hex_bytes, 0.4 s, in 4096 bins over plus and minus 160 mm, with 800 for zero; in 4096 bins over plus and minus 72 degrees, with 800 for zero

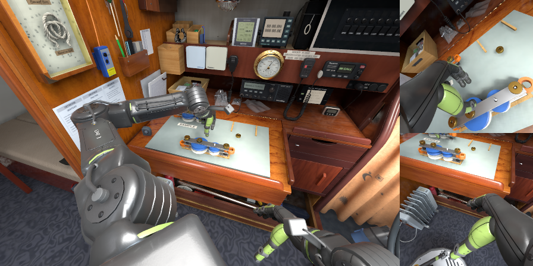R 155 464 166, -51 86 5, 29 12 95, 96, tips 15 -12 123, 21 106 124, 4 106 125, -13 107 122, -28 104 102. L 40 424 550, 1 100 1, -32 1 -95, 36, tips 15 -22 124, 24 -72 125, 6 -72 125, -10 -40 66, -21 -40 59. Base. Head 59 38. Camera 528, 0 62 78, 100 0 0

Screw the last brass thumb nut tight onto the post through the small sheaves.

7FB8057FF800800800000800800800800800800800800800800800800800800800B3751486C7FD7F2789A19800800800800800800800800800800800800800800800800800800800800
